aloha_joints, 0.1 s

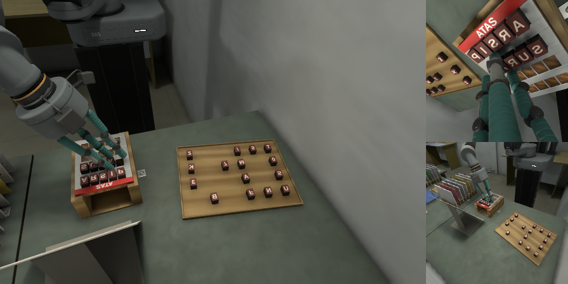R joints 25 -12 41 106 21 50 -53, 565 -35 106, 1 39 -92, -1 -92 -39, 30. Torso joints 764. Camera 1000 28 562, -65 27 -71, 34 94 5
[0.436, -0.206, 0.714, 1.859, 0.367, 0.874, -0.929, 0.24, 0.764]

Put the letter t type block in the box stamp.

[0.436, -0.206, 0.715, 1.858, 0.366, 0.874, -0.929, 0.33, 0.764]
